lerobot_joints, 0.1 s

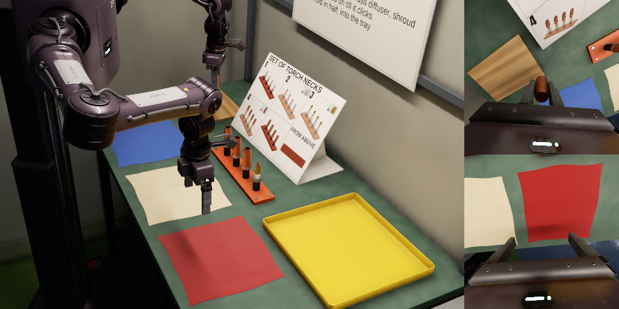R joints 78 60 -93 115 -80 -11 115, 400 -243 162, 0 0 -100, 49 -87 0, 110. L joints 94 84 -110 111 -75 -6 111, 374 406 168, 0 0 -100, -10 -100 0, 25. Torso joints 850. Base. Camera 550 -1287 970, -5 84 -54, 100 8 3
{"right_j1.pos": 78.2, "right_j2.pos": 59.8, "right_j3.pos": -93.1, "right_j4.pos": 114.9, "right_j5.pos": -80.2, "right_j6.pos": -11.0, "right_j7.pos": 115.2, "right_grip.pos": 100, "left_j1.pos": 94.3, "left_j2.pos": 83.8, "left_j3.pos": -110.1, "left_j4.pos": 111.1, "left_j5.pos": -75.1, "left_j6.pos": -5.6, "left_j7.pos": 110.8, "left_grip.pos": 23, "t1.pos": 850.2, "forward.pos": 0.0, "left.pos": 0.0, "turn_left.pos": 0.0}

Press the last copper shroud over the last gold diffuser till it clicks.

{"right_j1.pos": 78.0, "right_j2.pos": 59.7, "right_j3.pos": -93.1, "right_j4.pos": 114.7, "right_j5.pos": -80.0, "right_j6.pos": -11.2, "right_j7.pos": 115.1, "right_grip.pos": 100, "left_j1.pos": 94.6, "left_j2.pos": 78.4, "left_j3.pos": -110.6, "left_j4.pos": 114.7, "left_j5.pos": -74.9, "left_j6.pos": -5.9, "left_j7.pos": 119.6, "left_grip.pos": 21, "t1.pos": 851.6, "forward.pos": 0.0, "left.pos": 0.0, "turn_left.pos": 0.0}
